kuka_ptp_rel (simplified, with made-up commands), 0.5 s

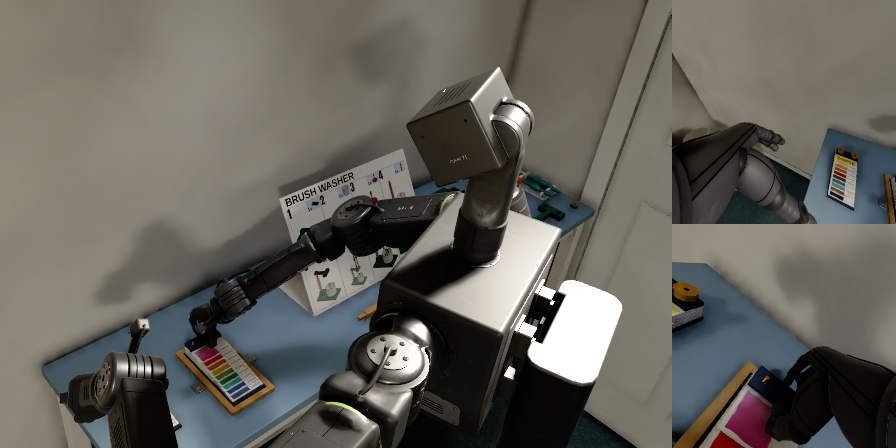R joints 62 12 -104 55 35 -49 95, 609 -80 35, -2 7 -100, 95 -30 -4, 13, tips 15 21 90, 15 56 91, 5 38 53, -9 36 47, -18 35 43. L joints 91 90 -99 129 -118 49 -85, 460 304 331, 17 -56 -81, -84 -51 18, 81, tips 12 11 103, 20 -89 104, 5 -90 106, -8 -34 55, -18 -33 50. Torso joints 863. Base. Camera -124 761 1157, 37 -72 -58, -86 -51 8

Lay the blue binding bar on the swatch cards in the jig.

R: PTP_REL {A1 -0.10, A2 -0.27, A3 0.12, A4 0.16, A5 -0.33, A6 -0.45, A7 0.28}
R: GRIP(0.0)
L: PTP_REL {A1 -0.02, A2 0.28, A3 -0.02, A4 0.02, A5 0.15, A6 -0.19, A7 -0.27}
